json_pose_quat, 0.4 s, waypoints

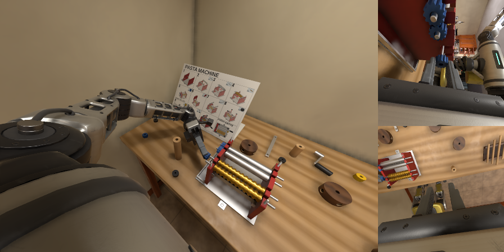R 360 -215 1266, 0 0 -100, 0 -100 0, 31. L 353 186 937, -50 -85 -16, -31 0 95, 23. Base. Head 40 42. Camera 104 54 1322, 57 48 -67, 64 -77 0
{"right": {"position": [0.360, -0.215, 1.266], "rotation": [0.000, 1.000, -0.001, 0.002], "gripper": 0.031}, "left": {"position": [0.353, 0.186, 0.937], "rotation": [0.641, 0.701, -0.300, -0.086], "gripper": 0.023}, "base": [0.000, 0.000, 0.000], "head": [0.695, 0.734]}

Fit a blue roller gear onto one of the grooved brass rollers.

{"left": {"position": [0.351, 0.182, 0.934], "rotation": [0.640, 0.701, -0.302, -0.089], "gripper": 0.000}}
